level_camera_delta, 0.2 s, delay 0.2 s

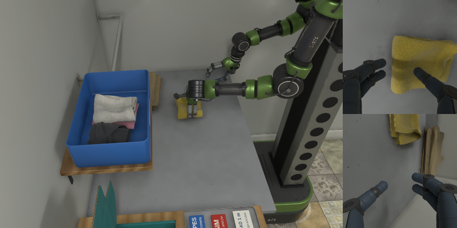R 188 913 1251, -76 64 -4, -64 -76 -3, 43, tips 0 -31 146, 12 30 147, -12 30 147. L 61 950 1036, -7 99 15, -7 -16 98, 49, tips 0 34 145, 12 -33 146, -12 -33 146. Base. Camera 1001, -2 68 73, 100 3 0

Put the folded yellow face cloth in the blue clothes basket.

R500500500500500500501t500501500i500500500m500500500 L500528502500500500499t500500500i500499500m500500500 B500500500
